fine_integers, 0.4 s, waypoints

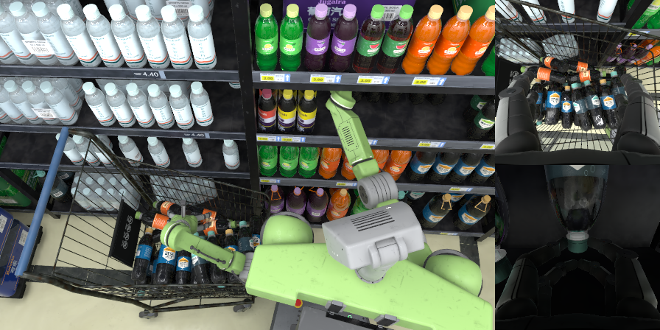R 854 179 1276, 99 16 0, -16 99 0, 26, tips 19 -20 146, 18 22 147, -18 7 141, -18 -7 141. L 208 586 952, 53 16 -83, 20 -98 -6, 126, tips 18 74 147, 18 -74 147, -18 -74 147, -18 74 147. Base. Camera -257 151 2432, 44 17 -88, 27 -96 -5
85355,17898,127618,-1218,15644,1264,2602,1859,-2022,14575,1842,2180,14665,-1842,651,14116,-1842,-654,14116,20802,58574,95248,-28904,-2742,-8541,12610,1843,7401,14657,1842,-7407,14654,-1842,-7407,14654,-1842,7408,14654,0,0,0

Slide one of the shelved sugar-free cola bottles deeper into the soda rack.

85407,17890,127567,-1318,15698,1322,4624,1859,-3313,14678,1842,3411,14655,-1842,2594,14512,-1842,-2598,14512,20820,58541,95235,-28906,-2742,-8543,12610,1843,7402,14656,1842,-7410,14652,-1842,-7410,14652,-1842,7410,14652,-7,37,0
